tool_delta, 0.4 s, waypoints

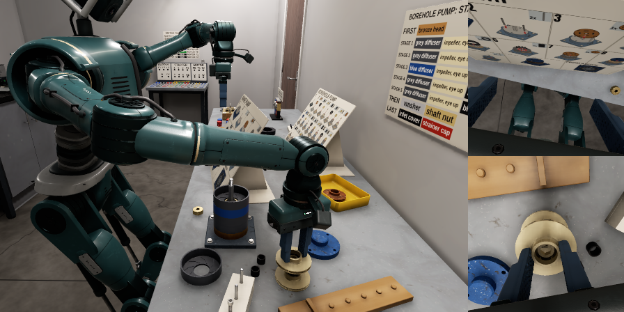R 127 391 462, -1 100 -1, -92 -1 -40, 31. L -32 177 951, 0 100 0, 1 0 -100, 110. Base. Camera 457, 1 37 93, 100 -1 0

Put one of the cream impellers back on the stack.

R395535386500499500495 L500500500 B500500500
